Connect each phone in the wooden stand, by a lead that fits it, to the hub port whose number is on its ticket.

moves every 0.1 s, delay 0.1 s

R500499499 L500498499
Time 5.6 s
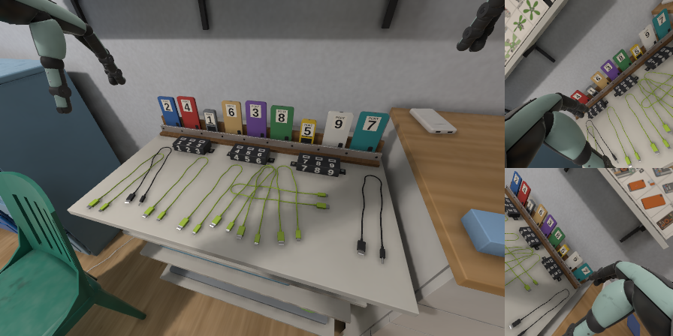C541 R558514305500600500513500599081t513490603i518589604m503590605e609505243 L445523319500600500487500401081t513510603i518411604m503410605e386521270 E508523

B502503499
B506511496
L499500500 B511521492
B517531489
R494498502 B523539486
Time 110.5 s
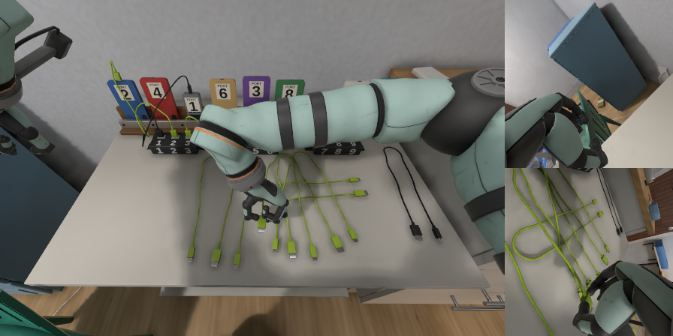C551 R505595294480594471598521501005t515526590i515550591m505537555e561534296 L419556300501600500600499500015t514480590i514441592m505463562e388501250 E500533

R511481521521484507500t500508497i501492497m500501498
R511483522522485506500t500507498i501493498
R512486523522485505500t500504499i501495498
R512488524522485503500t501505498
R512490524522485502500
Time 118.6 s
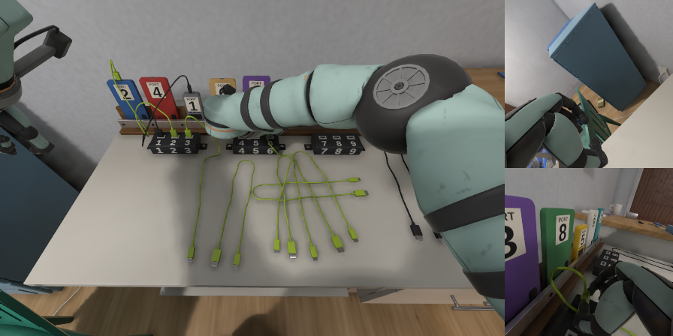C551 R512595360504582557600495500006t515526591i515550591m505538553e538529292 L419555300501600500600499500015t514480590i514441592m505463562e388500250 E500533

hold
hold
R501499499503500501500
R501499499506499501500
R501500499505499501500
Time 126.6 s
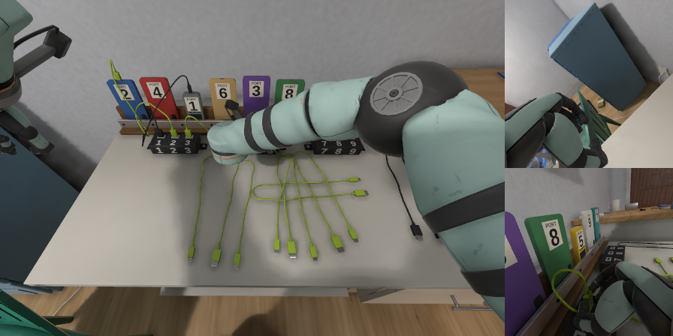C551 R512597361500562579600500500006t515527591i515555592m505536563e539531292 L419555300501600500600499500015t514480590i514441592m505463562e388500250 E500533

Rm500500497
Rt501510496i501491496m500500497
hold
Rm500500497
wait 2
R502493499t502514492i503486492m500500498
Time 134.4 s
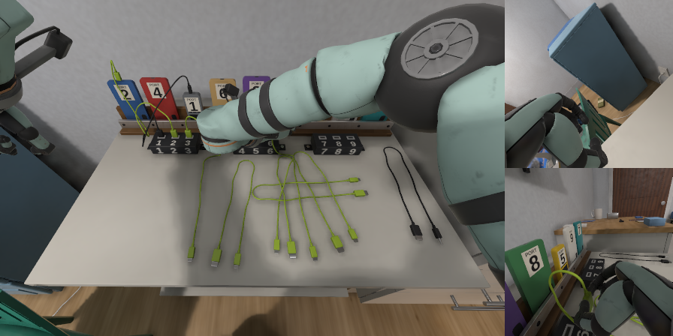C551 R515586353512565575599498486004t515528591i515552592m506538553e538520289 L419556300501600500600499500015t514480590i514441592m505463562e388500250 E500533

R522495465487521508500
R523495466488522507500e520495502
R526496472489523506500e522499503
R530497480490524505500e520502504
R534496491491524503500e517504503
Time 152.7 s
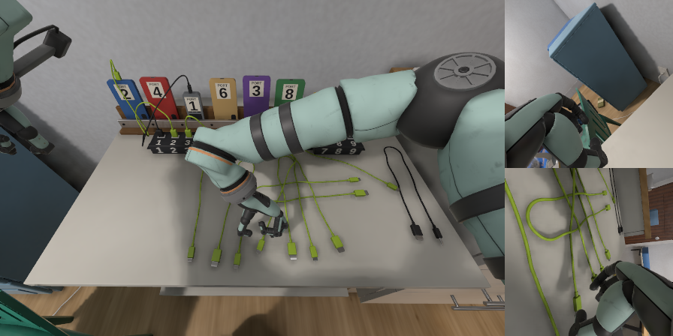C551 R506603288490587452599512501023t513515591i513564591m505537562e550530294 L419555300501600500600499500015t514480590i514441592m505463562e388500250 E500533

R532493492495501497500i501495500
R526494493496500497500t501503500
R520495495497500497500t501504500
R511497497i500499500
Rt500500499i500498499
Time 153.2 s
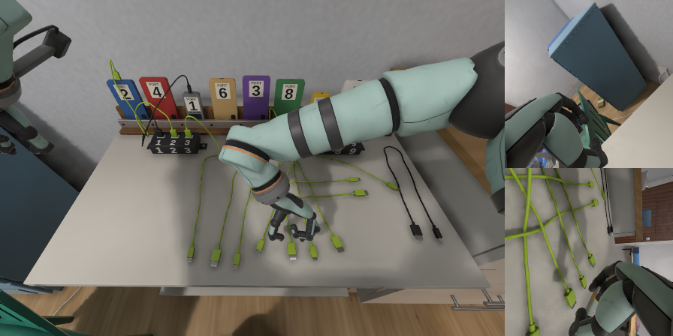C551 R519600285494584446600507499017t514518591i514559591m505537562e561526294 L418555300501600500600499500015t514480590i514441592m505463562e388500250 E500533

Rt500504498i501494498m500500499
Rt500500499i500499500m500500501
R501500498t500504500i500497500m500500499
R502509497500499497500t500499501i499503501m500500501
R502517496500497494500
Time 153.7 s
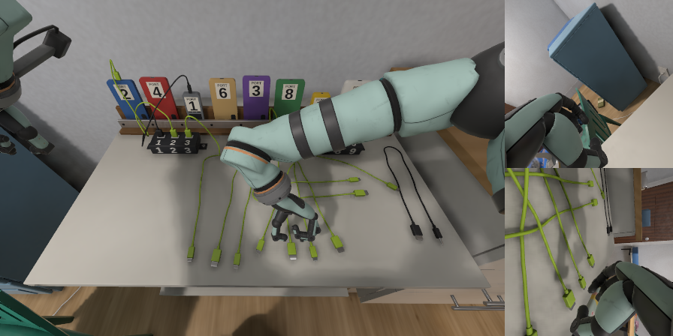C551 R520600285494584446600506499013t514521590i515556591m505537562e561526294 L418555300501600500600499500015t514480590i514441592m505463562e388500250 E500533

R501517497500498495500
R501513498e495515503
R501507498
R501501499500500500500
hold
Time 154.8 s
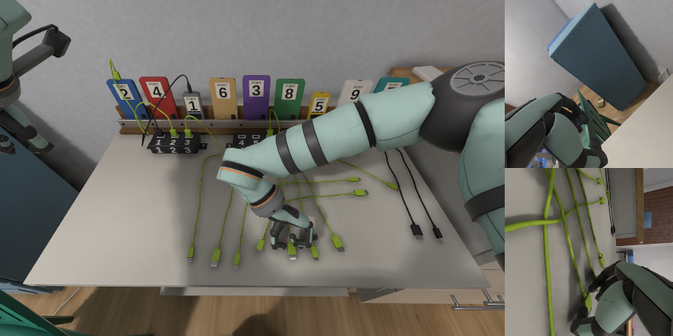C551 R520608284501584445600500502013t514521590i514557591m505537562e557532295 L419555300501600500600499500015t514480590i514441592m505463562e388500250 E500533

Rt500502500i500496500
Ri500496500
Rt500502500i500496500
Rt500501500
Rt500502499i500498499m500500499
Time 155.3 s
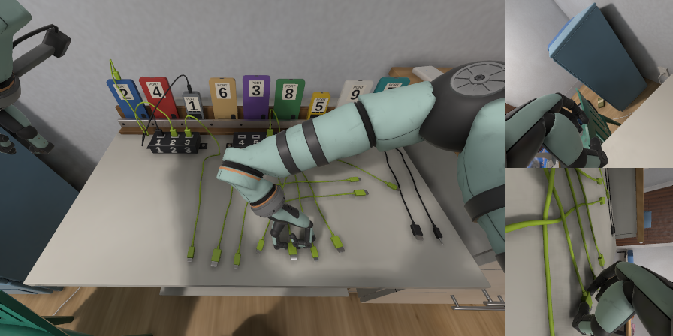C551 R520608284501584445600500502006t514525590i515552591m506537562e557532295 L419555300501600500600499500015t514480590i514441592m505463562e388500250 E500533

Rt501506497i501494497m500500497
R501498499t501508496i501492496
R501488499502499501500t501504498i501495498m500500497
R502476500505498502500t500502499i500497499m500500497
R510470508511497505500
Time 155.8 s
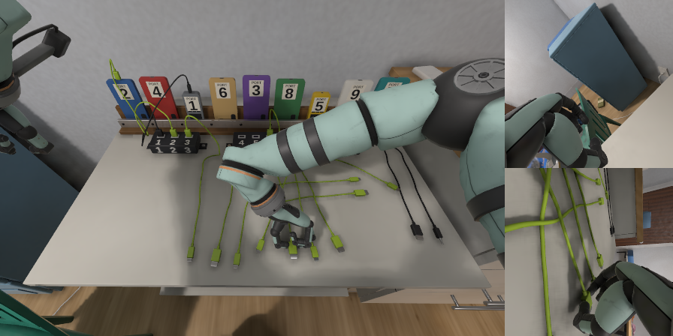C551 R520606284501584446600500502005t515526590i515551591m506537559e558531295 L419555300501600500600499500015t514480590i514441592m505463562e388500250 E500533

R521470518518495507500m500500497
R529472525522493508500
R532475528524492508500t501504499i501496498m500500498
R532477530524492507500t501505498i501495497m500500498
R532478531524492506500t500506498i501494497m500500498
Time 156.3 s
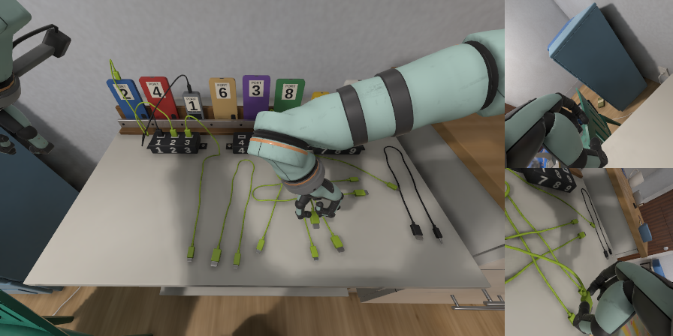C551 R531592296493597477598511515005t515526590i515551591m506537555e575514288 L419555300501600500600499500015t514480590i514441592m505463562e388500250 E500533

R532481533525492505500t500507497i501493496
R532485534526492504500t501508497i502492496m500501499
R532490536526492503500t501509496m500501499
R532493537525493502500t501510496i502490495
R532495537525496501500
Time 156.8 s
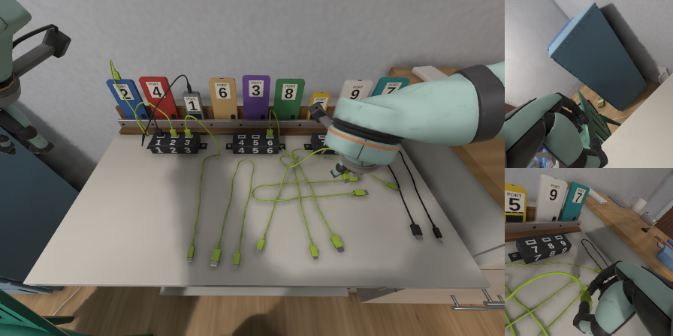C551 R546584314483597517594510533005t515526590i516550591m506538553e597509275 L418555300501600500600499500015t514480590i514441592m505463562e388500250 E500533

R531496537524500500500
R530497538522507499500
R528498539520515499500
R523505539519519501500e481508521
R517513538520519502500e464504529
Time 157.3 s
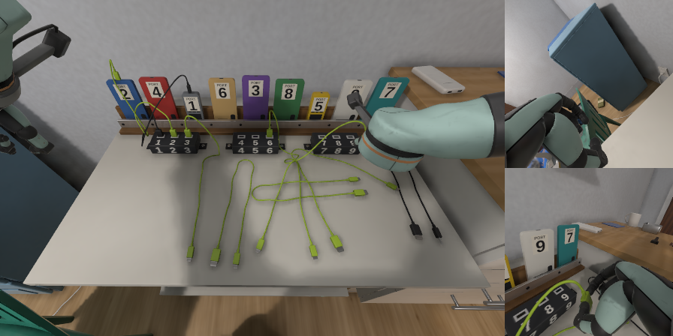C551 R564581339486579560596495529005t514526590i516550591m506538553e604515273 L418555300501600500600499500015t514480590i514441592m505463562e388500250 E500533

R509519535519517502500e456505532
R503524531516513502500e458515530
R500522523511508502500e469519523
R501518516505504501500e485520514
R501510509e493515508
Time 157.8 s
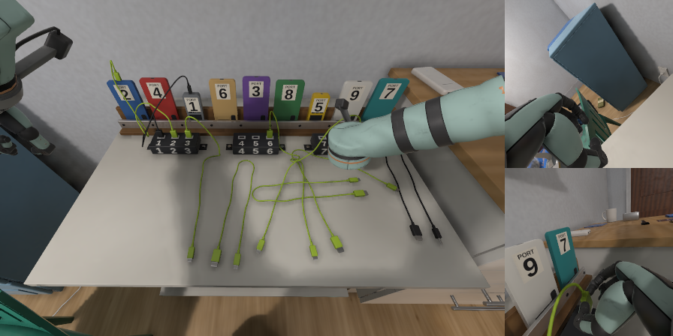C551 R570591358502558582600496501005t514526590i516550591m506538553e586520286 L418556300501600500600499500015t514480590i514441592m505463562e388500250 E500533

Rt502511495e496507504
Rt502508497i500493497
Rt502505498i500496498
hold
R500499499501500500500
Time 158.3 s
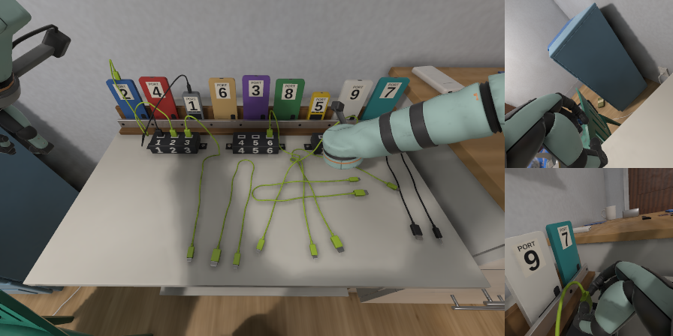C551 R570594360503557582600496500005t515526590i515550591m506538553e584522288 L418555300501600500600499500015t514480590i514441592m505463562e388500250 E500533

R500500500504500501500e493501503
R500501500504500501500e491499503
R500501500
R500501499
R501502499
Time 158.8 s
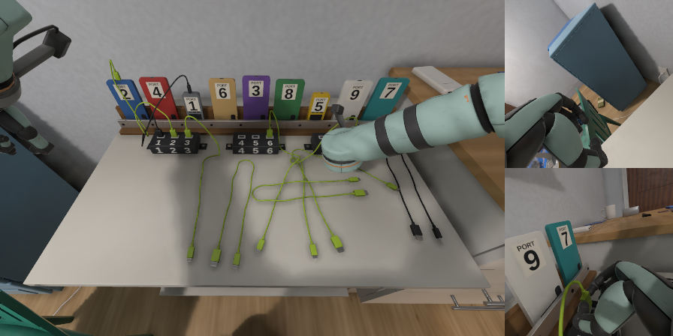C551 R570595361502553585600497500005t515526590i515550591m506538553e582522289 L418555300501600500600499500015t514480590i514441592m505463562e388500250 E500533

R501502499
R500501500
R500501500
hold
Rt500506498i501494497
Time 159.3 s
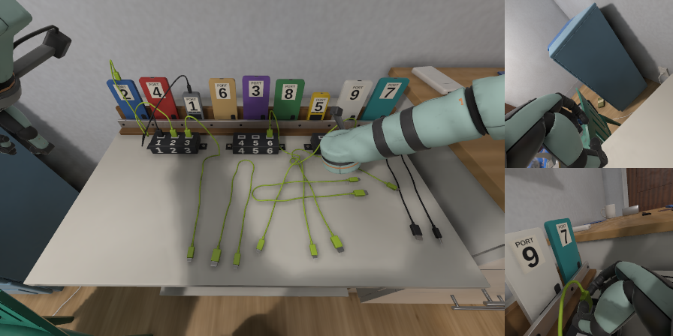C551 R570596361502553585600497500006t516526590i515551591m506538553e582523289 L418555300501600500600499500015t514480590i514441592m505463562e388500250 E500533

Rt500507498i501493497
Rt500508497i501492496
R501501499502500500500t500513495i502488494
R501504498505500500500t501517491i503484490
R500505498505500500500
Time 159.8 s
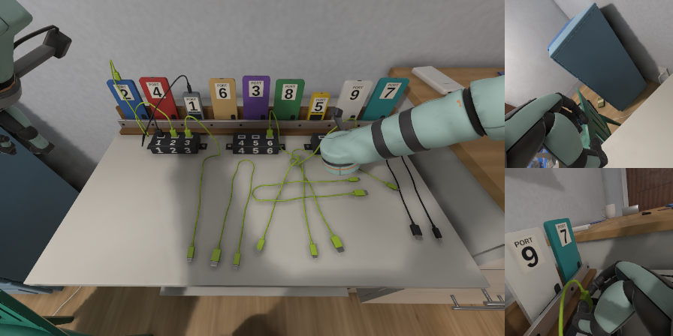C551 R570597361502551586600497499005t516526590i515550591m506538553e582523289 L418555300501600500600499500015t514480590i514441592m505463562e388501250 E500533

R500504499t501517491
R501504500i502483490
hold
R501503500
R501504500
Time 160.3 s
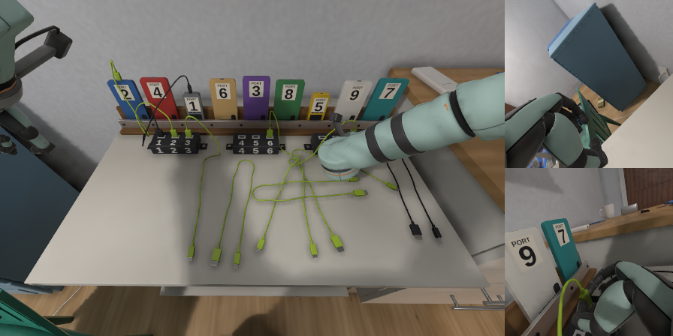C551 R570598361502548588600497499005t517526590i517550591m506538553e578523291 L418556301501600500600499500015t514480590i514441592m505463562e388501251 E500533

hold
R501503500
R501503500
R501503500
R501503500
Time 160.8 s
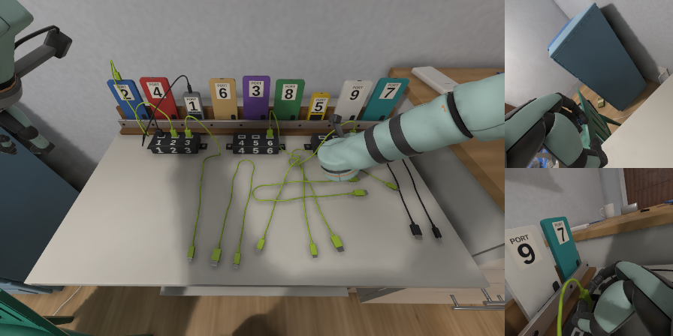C551 R570599361502548587600497499005t517526590i517550592m506538553e578524291 L418555300501600500600499500015t514480590i514441592m505463562e388501251 E500533

hold
hold
R501500500t500509496i501491495
Rt499500500i500499500e495499501
Rt500499500i500501500
R500499499t500498500i500502500
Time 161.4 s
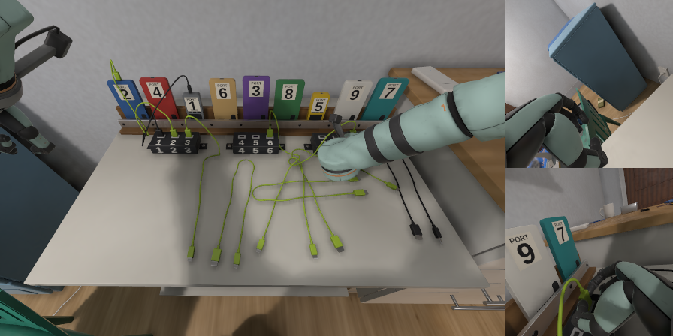C551 R570599361502549587600497499005t517526590i517550591m506538553e577523291 L418555300501600500600499500015t514480590i514441592m505463562e388501251 E500533

R500497491498503502500t500498500i500502500
R500494483495507504500t500497500i500503500
R499491480491513507500t499495501i499506500m500499503
R498490480488519509500t498497500i498505500m500498506
R497491481487522509500t498499500m500498506
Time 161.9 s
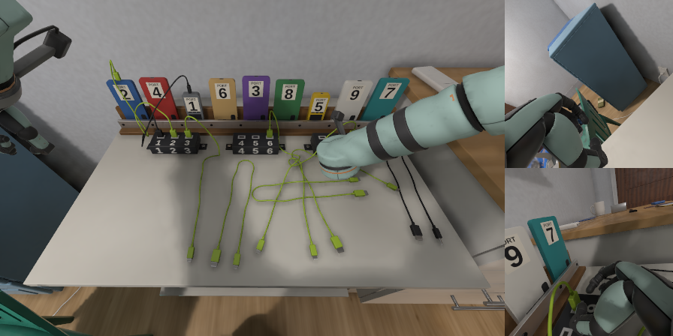C551 R570597355508555583599502489012t517522591i517555592m506538553e578519289 L418555300501600500600499500015t514480590i514441592m505463562e388500250 E500533

R495492482487523508500t498500500m500500505
R494493482489525507500m500501504
R492495482490526506500i499500500
R491496482491526505500
R490497482493527503500
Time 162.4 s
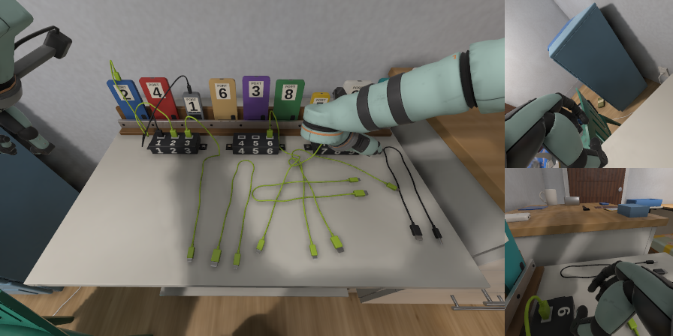C551 R567595344531574560583509445014t514520591i515558592m506537561e574517289 L418555300501600500600499500015t514480590i514441592m505463562e388500250 E500533

R489499483494527501500
R488501483495527499500
R488502483497528497500
R489503484498527496500
R490505485499525494500
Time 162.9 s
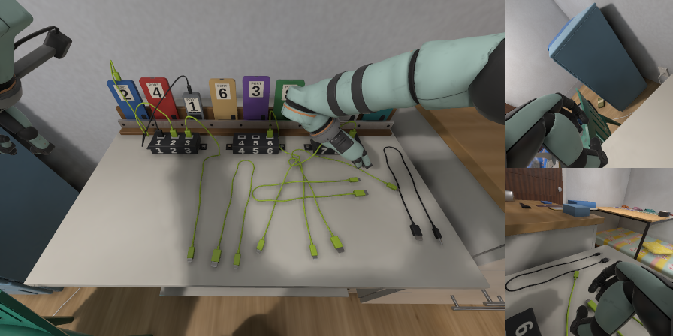C551 R562595334555578530545503411014t514520591i514558592m506537562e563523293 L418556300501600500600499500015t514480590i514441592m505463562e388500250 E500533

R491508486500523493500
R493510488501517494500
R496510490501511496500
R498505494
R500501497500501500500
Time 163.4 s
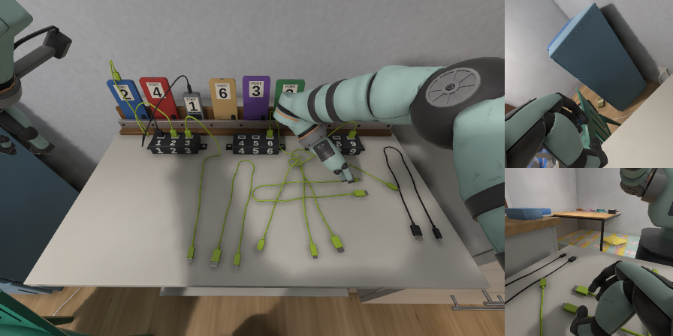C551 R558600327569572506509500400014t514520591i514558592m506537562e555532295 L419556300501600500600499500015t514480590i514441592m505463562e388500250 E500533

hold
hold
R508504499t500501500i500499500
R515510500500498500500t500503499i500497499
R517513500t500501500i500499500
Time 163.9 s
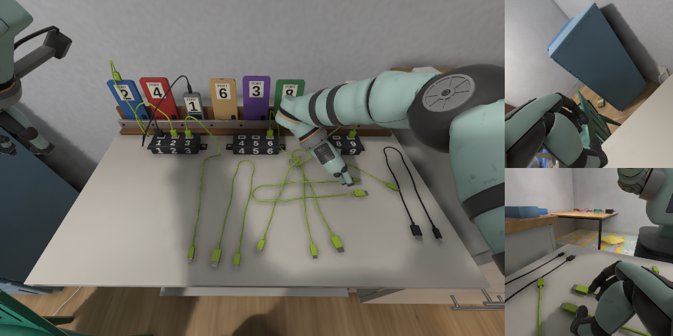C551 R559602327570572506509500400014t514521591i514557592m506537562e556533295 L419556300501600500600499500015t514480590i514441592m505463562e388501250 E500533

R516513499501498501500
R510512498
R504509498
R501504499
hold
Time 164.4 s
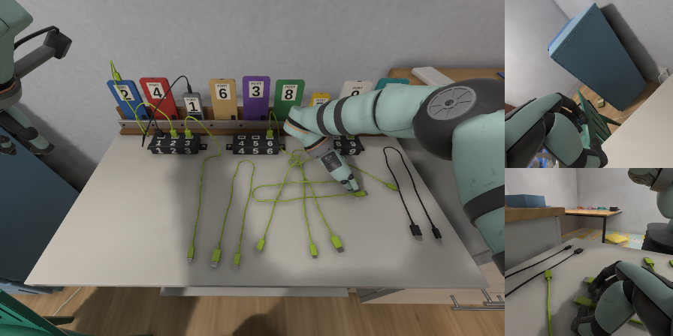C551 R564608327569572508511500401012t514522591i515556591m506537562e560537296 L418556300501600500600499500015t514480590i514441592m505463562e388501250 E500533

R502503499500500500500
hold
R502502500
R502498500i498501501
R502492499i498501501
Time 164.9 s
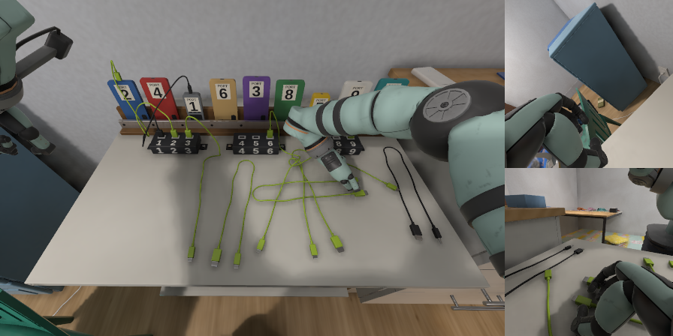C551 R564608328569572507511499401012t514522591i515556591m506537562e560538296 L419556300501600500600499500015t514480590i514441592m505463562e388501251 E500533

R501485499
R500481498
R500486498i500500499
R501494498
hold
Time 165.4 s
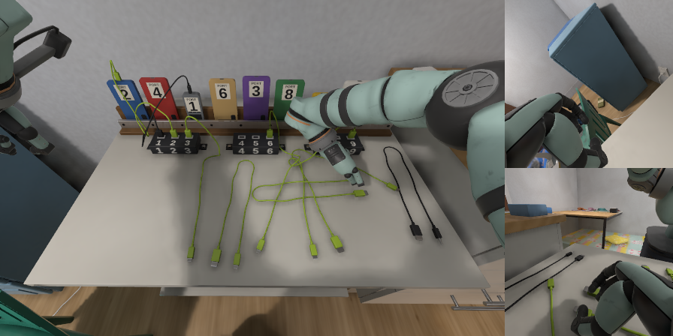C551 R564602327569572508511500401013t514522591i514557592m506537562e560532295 L418555300501600500600499500015t514480590i514441592m505463562e388500250 E500533

hold
R494491499502500506500t500497500i500503500
R486484498504499512500t499492500i499508500
R485485496504499515500t499489501i499513501
R486492497504499515500i499510501
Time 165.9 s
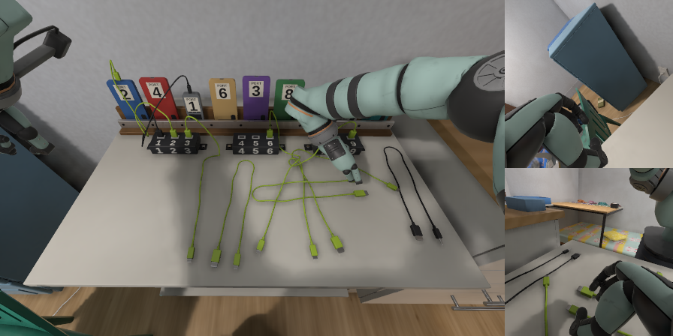C551 R561599327562578511512504401018t514518591i514560591m506537562e564528294 L418555300501600500600499500015t514480590i514441592m505463562e388500250 E500533

R490502498504499512500t499493501
R494508499503500509500
R497506499t500498500
R499501499500500502500
hold
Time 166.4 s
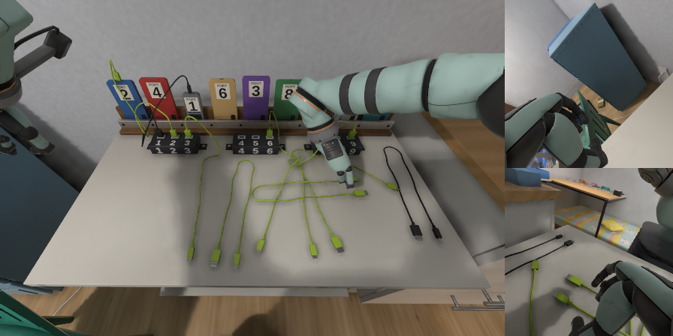C551 R555600327546587516511512401033t513508592i513570592m506537562e571527293 L418556300501600500600499500015t514480590i514441592m505463562e388500250 E500533

hold
hold
hold
R508508499
R513517499
R510517499
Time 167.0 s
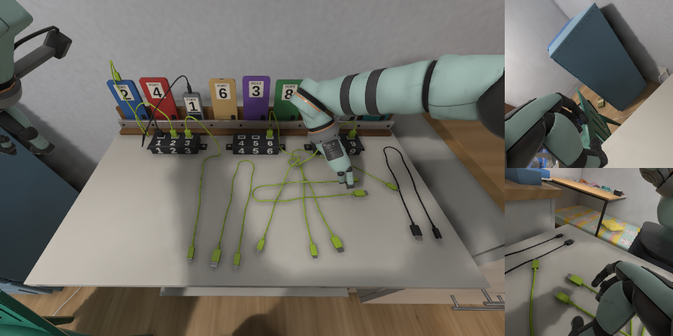C551 R556602327546588516511512401033t513508592i513570592m506537562e572528293 L418556300501600500600499500015t514480590i514441592m505463562e388501250 E500533

R505512499
R502506498
hold
R502499494
R504499489e510502498
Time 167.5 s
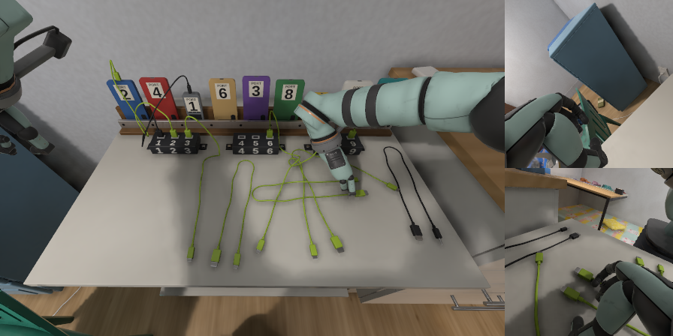C551 R559608327546588516511512401033t513508592i513570592m506537562e573532294 L418556300501600500600499500015t514480590i514441592m505463562e388501250 E500533

R505499486
R505499487
R503498492
hold
R500499498
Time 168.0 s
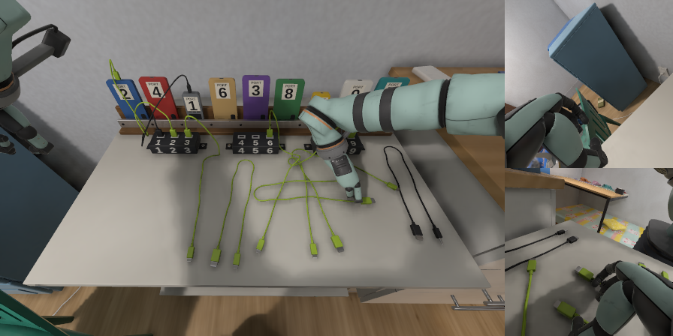C551 R561607322546588516511512401033t513508592i513570592m506537562e579531292 L418555300501600500600499500015t514480590i514441592m505463562e388500250 E500533

hold
hold
R499492501499500497500t500505499i500495499
R497486504498500492500t501511499i501490500
R494486507497501487500t501511499i501489500
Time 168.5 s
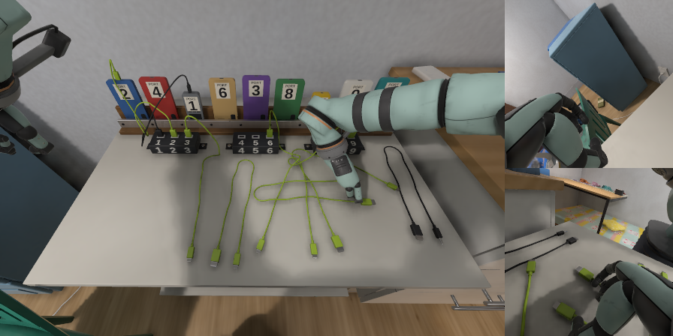C551 R561607321546587515511511401033t513508592i513570592m506537562e577531292 L418555300501600500600499500015t514480590i514441592m505463562e388500250 E500533

R492488509495501484500t501509499i501495500
R493491508496501485500t500504500i500497500
R494493506497500488500t499497500i500497499
R497496503498500493500t499494500i500497500
Rt500501500
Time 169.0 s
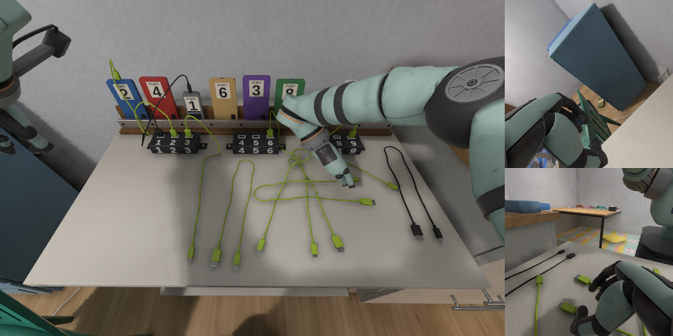C551 R558601326568573508511501401015t514520591i514559592m506537562e558531295 L419555300501600500600499500015t514480590i514441592m505463562e388500250 E500533

hold
Rt501504500
Rt501502499i501497499
Rt500505498i501493497m500500498
R501498498t500500499i500500499m500500501
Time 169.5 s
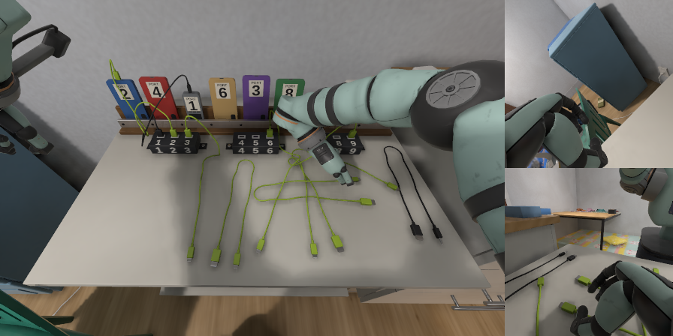C551 R557601326569572508511500401014t514521591i514557592m506537562e556532295 L418555300501600500600499500015t514480590i514441592m505463562e388500250 E500533

Rt500500501i499503501
R501499498t500499501
hold
R501499498
hold
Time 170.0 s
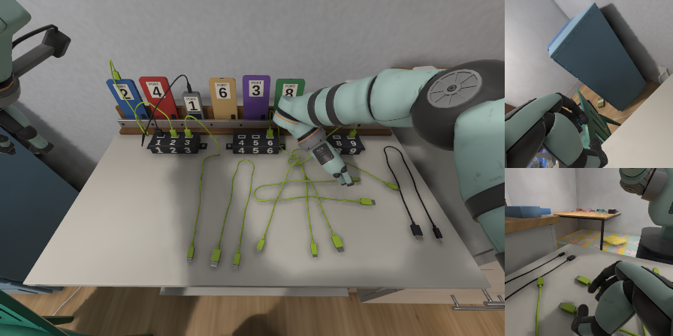C551 R558601326569572508511500401012t514522591i514557592m506537563e556532295 L418555300501600500600499500015t514480590i514441592m505463562e388500250 E500533

R505501499
R511506500
R515510500
R516512500501501500500
R513512500
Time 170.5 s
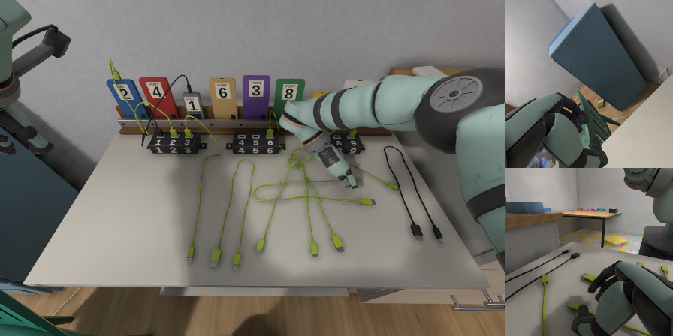C551 R562604327569572507511500401012t514522591i514557592m506537563e559534295 L418555300501600500600499500015t514480590i514441592m505463562e388500250 E500533

R507510499
R502506499
hold
hold
hold
R501499498t501505500i501495500
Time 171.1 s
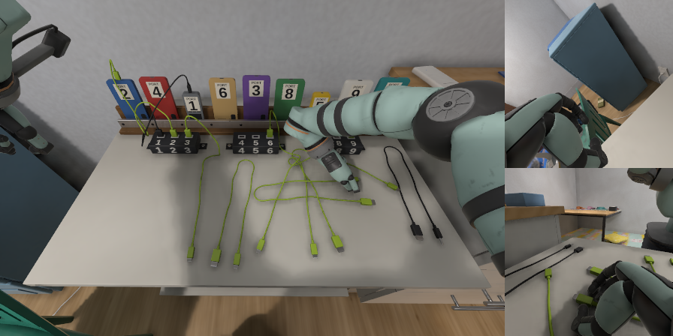C551 R565608327569572507510501401012t514522591i514557592m506537563e560538296 L418555300501600500600499500015t514480590i514441592m505463562e388500250 E500533

hold
Ri501495500
Rt500502500i500495500
Ri500495500
Rt500502500i501495500
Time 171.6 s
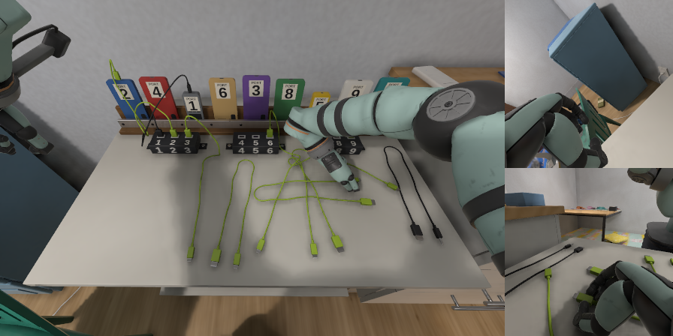C551 R565609327569572507510501401004t515527591i515550592m506537563e560538296 L418555300501600500600499500015t514480590i514441592m505463562e388500250 E500533

Rt500501498i501497498m500500499
Rt501508495i502492494m500500497
Rt502514492i503487490
Rt502517491i503484489m500500497
R500492498501501501500i503484490m500500497
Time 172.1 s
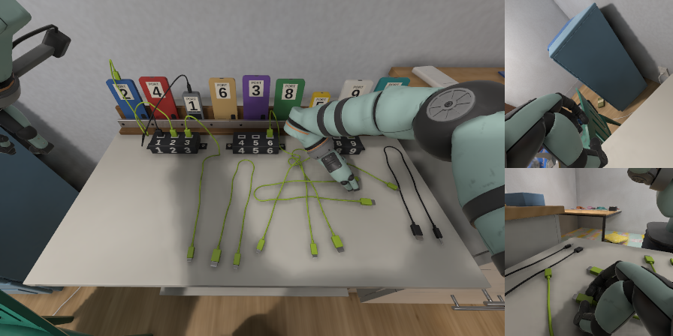C551 R565609327569572507510501401002t515527590i515548591m506537560e560538296 L418555300501600500600499500015t514480590i514441592m505463562e388500250 E500533

R500481499504504502500
R499473500509509504500m500500497
R496471502514514506500
R493473504518517507500
R492474505519519508500m500500498
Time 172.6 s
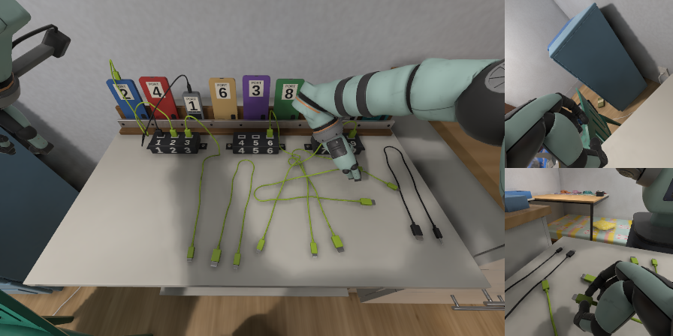C551 R563597328565575509494518402002t515527590i516547592m506537556e567529294 L418555300501600500600499500015t514480590i514441592m505463562e388500250 E500533

R490474506518519509500
R489475507518519509500
R489475507518520509500m500501498
R489475507517520509500
R489475507516520509500
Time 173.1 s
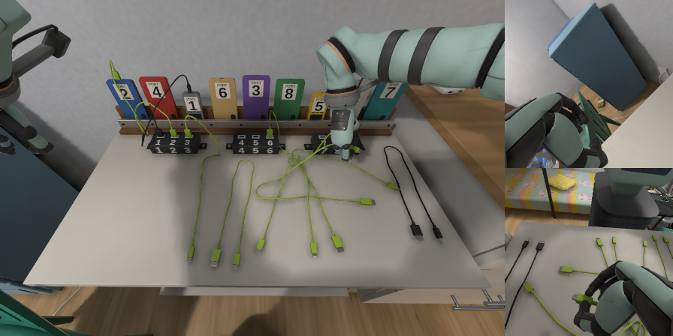C551 R556584333557581514455545423003t515527590i516548592m506538553e580523289 L418555300501600500600499500015t514480590i514441592m505463562e388500250 E500533

R489475507516520510500
R488475507516521511500
R489474507515521511500
R489475507514521510500
R488476507514521510500
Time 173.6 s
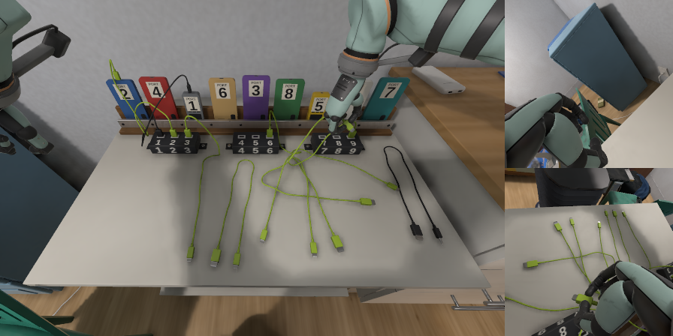C551 R550572337548586518425551458003t515528590i516548592m506538553e590520284 L418555300501600500600499500015t514480590i514441592m505463562e388500250 E500533

R487477508514521511500
R485479509514522512500
R483482509513522512500
R482485510512522512500
R481487511512522512500
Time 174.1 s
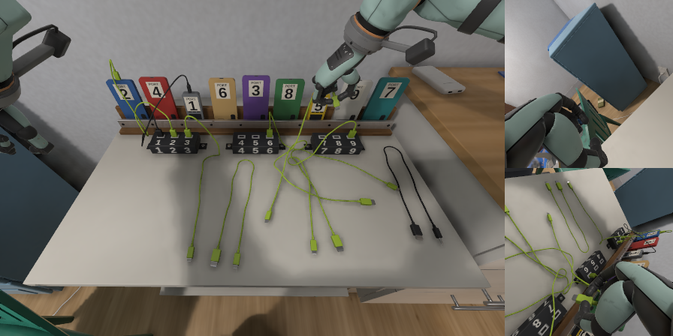C551 R541561342538589523408538506003t514528590i516548592m506538553e596520281 L418555300501600500600499500015t514480590i514441592m505463562e388500250 E500533

R479489512512522512500
R478491512511522512500
R477492512511523513500
R478492512510516512500
R479493512510504510500
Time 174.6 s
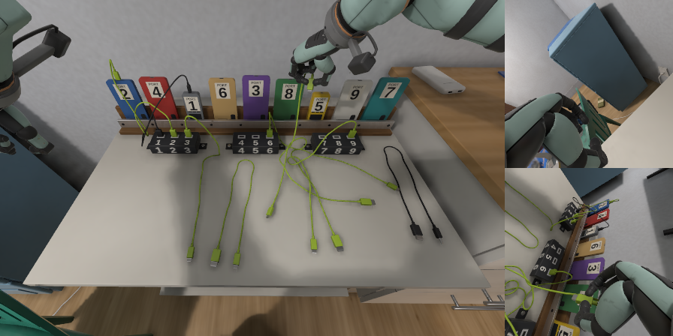C551 R528555350527592528416508554003t514528590i516548592m506538553e595521282 L418555300501600500600499500015t514480590i514441592m505463562e388500250 E500533

R483495513511492507500
R488497515511482503500
R494501516512476501500
R499504518513475500500
R504507519514477498500
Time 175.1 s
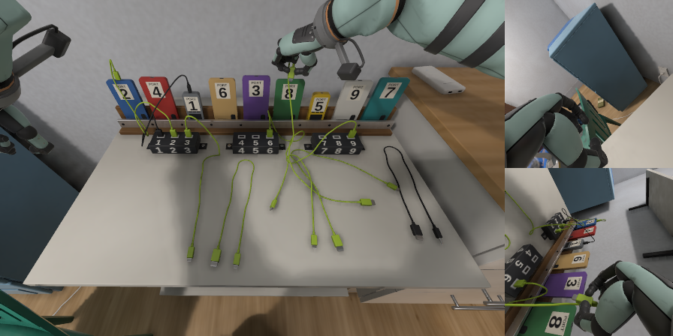C551 R520554360508586550405492530003t514528590i516548592m506538553e594528285 L418555300501600500600499500015t514480590i514441592m505463562e388500250 E500533

R508509520514479497500
R510511518511485498500
R509513515506492499500
R506510510502497499500
R503504503
